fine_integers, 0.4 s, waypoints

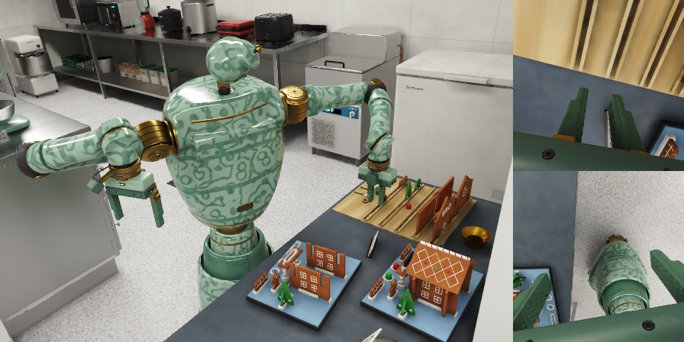R 360 -361 322, 0 0 -100, -76 -65 0, 110. L 359 383 104, 0 0 -100, 92 38 0, 24. Base. Camera 1267 -449 871, -81 37 -47, 45 89 -9
36041,-36062,32203,28539,-13131,11,11000,35919,38329,10417,17470,26096,-68,2441,0,0,0

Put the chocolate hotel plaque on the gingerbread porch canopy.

36038,-36069,32205,28531,-13125,22,11000,28155,48368,6978,17772,25957,-105,2441,10,-8,-2
